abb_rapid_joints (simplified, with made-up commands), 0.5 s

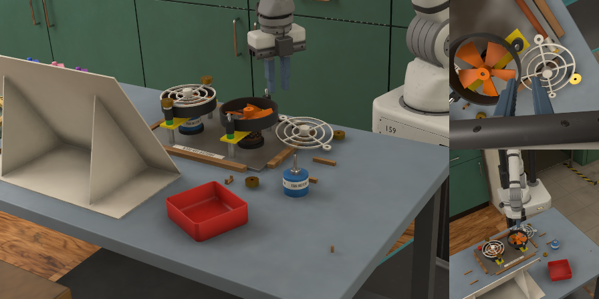R joints 17 8 118 0 53 -87, 459 -124 131, 1 0 -100, -94 34 -1, 20. Torso joints 433. Base. Camera 1481 894 699, -58 -68 -44, -74 67 -7
MoveAbsJ [17.3,8.5,117.9,0.0,53.2,-87.3], v10, fine, tool0;
g_MoveTo 20.0;
Set_torso [433.1];
Set_base [0.0,0.0,0.0];

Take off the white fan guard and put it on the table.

MoveAbsJ [11.9,6.7,123.3,-5.0,50.1,-78.3], v80, fine, tool0;
g_MoveTo 36.0;
Set_base [0.2,0.0,0.0];
